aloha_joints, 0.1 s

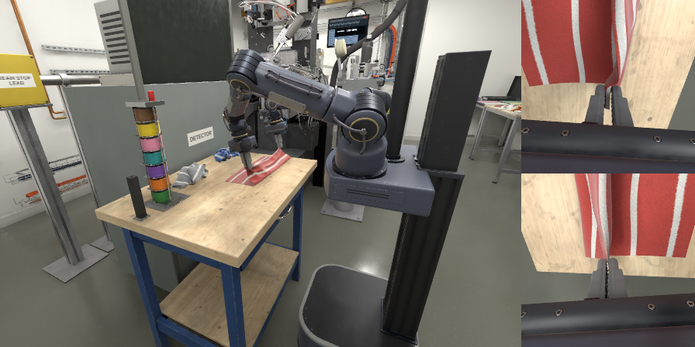R joints 47 76 74 82 -83 98 -56, 497 -283 900, -22 0 -98, 98 0 -22, 2. L joints 7 64 34 80 -49 71 -45, 497 77 901, -22 0 -98, -98 0 22, 9. Torso joints 586. Base. Camera 20 907 1247, 42 -83 -37, -90 -44 -3
[0.129, 1.117, 0.589, 1.393, -0.850, 1.244, -0.787, 0.08, 0.819, 1.323, 1.295, 1.431, -1.453, 1.712, -0.975, 0.02, 0.586, 0.000, 0.000, 0.000]

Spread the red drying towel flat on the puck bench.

[0.110, 1.188, 0.582, 1.256, -0.839, 1.308, -0.849, 0.04, 0.755, 1.358, 1.270, 1.297, -1.461, 1.732, -1.039, 0.01, 0.586, 0.000, 0.000, 0.000]
